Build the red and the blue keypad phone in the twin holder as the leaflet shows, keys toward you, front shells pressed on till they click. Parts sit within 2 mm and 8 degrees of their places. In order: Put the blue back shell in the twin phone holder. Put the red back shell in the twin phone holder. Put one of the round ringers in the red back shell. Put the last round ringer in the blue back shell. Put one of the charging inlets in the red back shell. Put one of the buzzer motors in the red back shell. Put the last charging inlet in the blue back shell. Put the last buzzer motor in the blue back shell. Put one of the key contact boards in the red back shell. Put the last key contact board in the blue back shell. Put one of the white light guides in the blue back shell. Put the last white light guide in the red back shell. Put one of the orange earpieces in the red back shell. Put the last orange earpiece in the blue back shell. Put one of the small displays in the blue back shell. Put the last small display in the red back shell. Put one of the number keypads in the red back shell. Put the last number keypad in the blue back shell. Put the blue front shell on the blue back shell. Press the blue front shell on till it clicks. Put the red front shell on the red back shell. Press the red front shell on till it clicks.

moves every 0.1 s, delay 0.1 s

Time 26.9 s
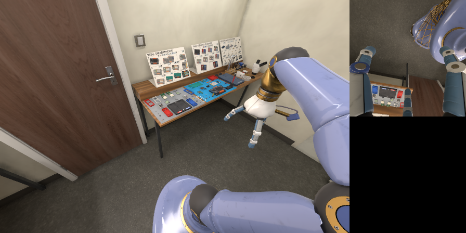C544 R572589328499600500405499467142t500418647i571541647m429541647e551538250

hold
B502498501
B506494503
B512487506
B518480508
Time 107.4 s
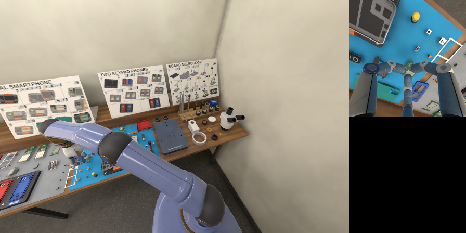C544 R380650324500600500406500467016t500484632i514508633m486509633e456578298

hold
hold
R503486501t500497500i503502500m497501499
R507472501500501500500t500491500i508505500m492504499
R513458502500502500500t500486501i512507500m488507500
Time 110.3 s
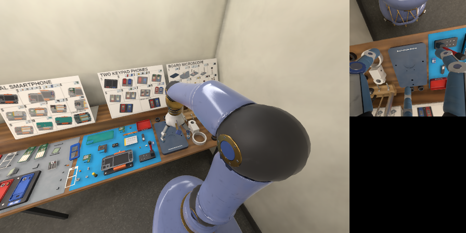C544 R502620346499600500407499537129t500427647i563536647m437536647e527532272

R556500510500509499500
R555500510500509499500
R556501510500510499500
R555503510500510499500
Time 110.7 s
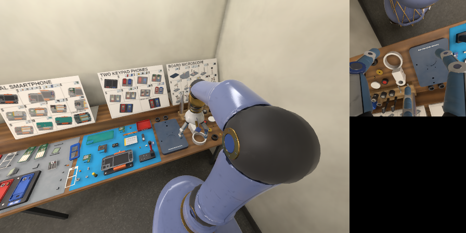C544 R525620350499600500413499549129t500427647i563536647m437536647e529532272

R555506510500509499500
R554509509500509498500
R553513509500509498500
R549522509500508499500
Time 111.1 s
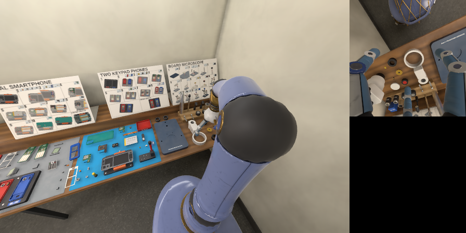C544 R548623354499600500420499561129t500427647i563536647m437536647e528533280

R543531508500507499500e496509540
R533541506500505499500
R522546505501504499500
R513541503
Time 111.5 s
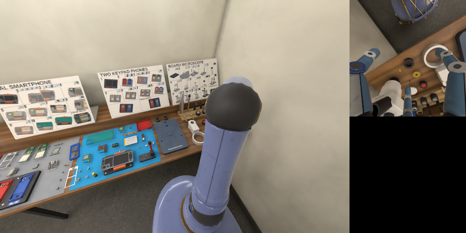C544 R565632356499600499427500568129t500427647i563536647m437536647e527536296

R508530501
R503515501
R501505501500500499500
hold
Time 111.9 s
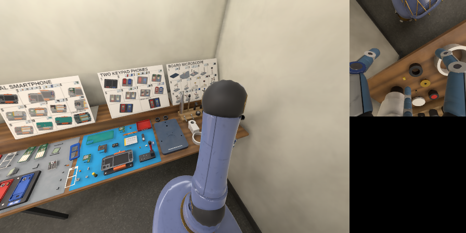C544 R570648358500600500428500570129t500427647i563536647m437536647e528540305

hold
R502505504498501499500
R504511508496501498500
R506515510495501498500
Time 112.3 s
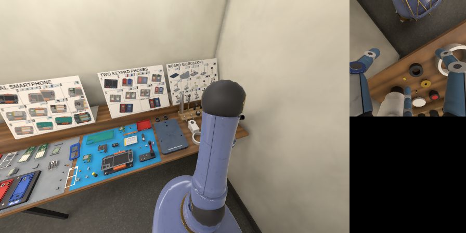C543 R571649358501600499429501570129t500427647i563536647m437536647e528541307

R507516510496501498500
R506516509498501498500
R504513506
R502507503
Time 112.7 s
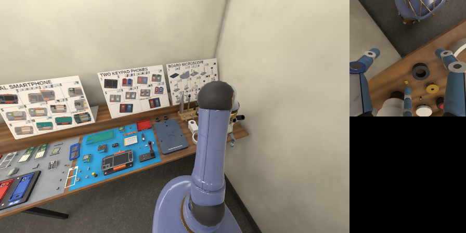C544 R573655362503600493430508571129t500427647i563536647m437536647e527546316

R501502501
hold
hold
hold
R500501499
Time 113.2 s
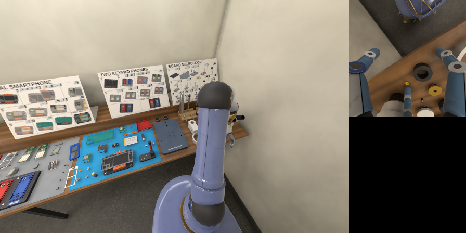C544 R574657363504600493430508571129t500427647i563536647m437536647e528547318

R500502497
R500501495
R499500494
R499500494
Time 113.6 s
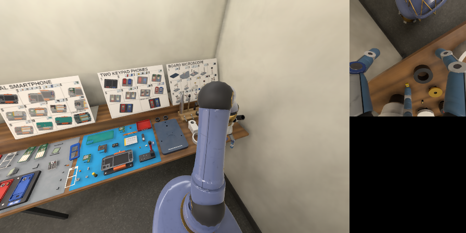C544 R574658361504600493430507571130t500427647i563536647m436537646e528547317

R498500494
R498500494
R499500495
R499500497
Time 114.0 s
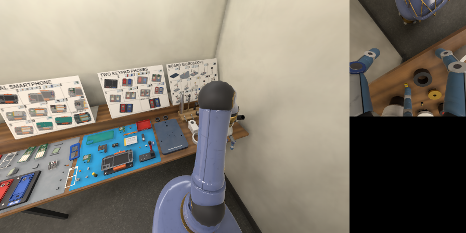C544 R573658359504600493430507571130t500427647i563536647m436537647e528546316

hold
R500500500
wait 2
Rm501499501
R501500500
R502500501m501499500
R503500501m501499500
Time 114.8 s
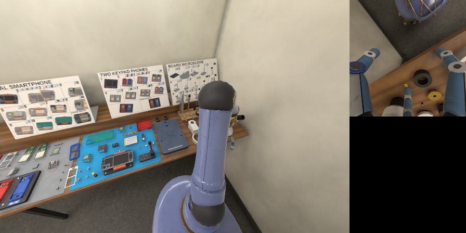C544 R573658359504600493430507571130t500427647i563536647m437537647e528545315

R503500501
R502500499
R500501496
R499500494
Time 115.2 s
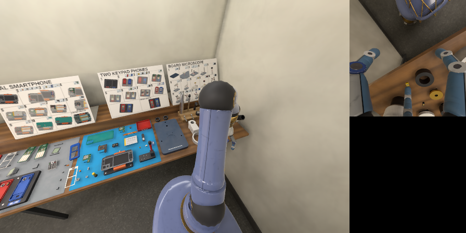C544 R574658359504600493430507571129t500427647i563536647m438536647e528546315

R498500494
R498500494m501499500
R498500494
R498500495
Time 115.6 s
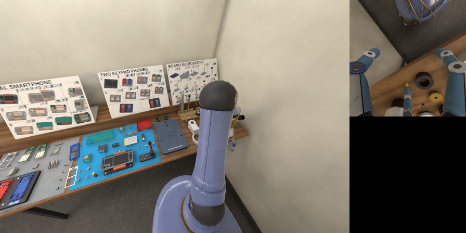C544 R574658357504600493430507571130t500427647i563536647m437536647e528544314

hold
hold
hold
R502500501
R503500501
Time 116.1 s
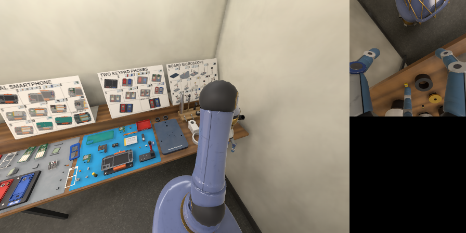C544 R573658355504600493430508571129t500427647i563536647m437536646e528544313

R503500501
R503501501
R503501500m499500501
R503501498
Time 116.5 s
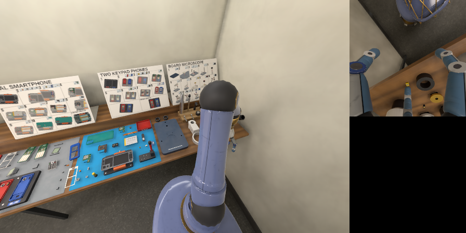C544 R574658356504600493430507571129t500427647i563536647m438536646e529544314

R501501496
R499501495m500499500
R497501495
R497501495
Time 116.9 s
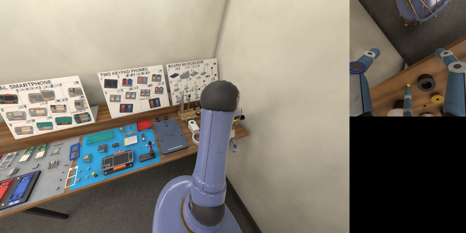C544 R575658354504600494430507571132t500427647i563536647m435538647e529544313

R497500495
R497500495m504498501
Rm504498501
hold
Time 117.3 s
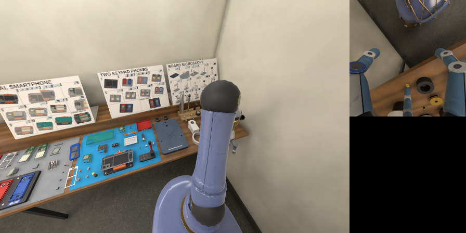C544 R573658352504600494430507571131t500427647i563536647m435537646e528543311

Rm504498501
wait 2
R502500500
R504500500m504498501
R504500500
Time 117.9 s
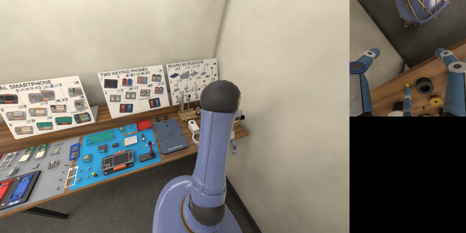C544 R574658352504600494430507571130t500427647i563536647m437537647e528543311

R503500499
R500500497
R497500495
R496500494m501498501
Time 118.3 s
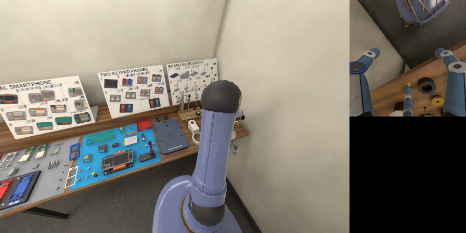C544 R574658352504600493430507571129t500427647i563536647m438536647e529543311

R495500494m500499500
R495500494
R496500495
R498500497
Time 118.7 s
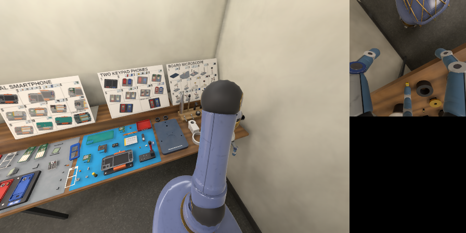C544 R573658349504600493430507571128t500427647i563536647m438535647e528542309

Rm500501500
hold
hold
R500496502m500501500
R501490503
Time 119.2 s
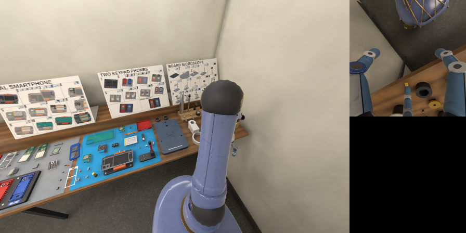C544 R572657348504600493430508571129t500427647i563536647m438536647e528541308

R501485503m499501500
R500484502
R500489500
hold
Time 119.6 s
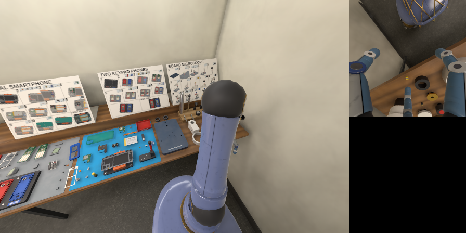C544 R572652350504600493430508571130t500427647i563536647m437537647e528540305

hold
hold
hold
R500499501500499500500t500503500i499499500m502499500
R501498502500497500500t500509500i494497500m507496500
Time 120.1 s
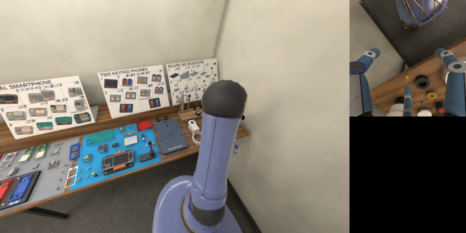C544 R572651349504600493430508571130t500427647i563536647m437537647e528540305

R501498502500496501500t500512500i491495500m510494500
R501498502500497501500i491495500m510494500
R501498502500497500500t500506500i491495500m510494500
R501497503501496500500t500504500i491495500m510494500
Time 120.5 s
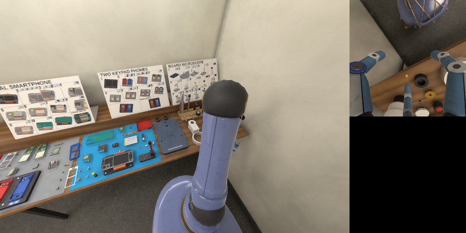C544 R573650350503600493427507568107t500439647i554531647m447531647e528540305

R501497503501496501500t500504500i491495500m510494500
R501498502500497501500t500506500i491495500m510494500
R501498502500497500500t500508500i490494499m510494496
R501498502500497500500t500509500i490494495m510494492
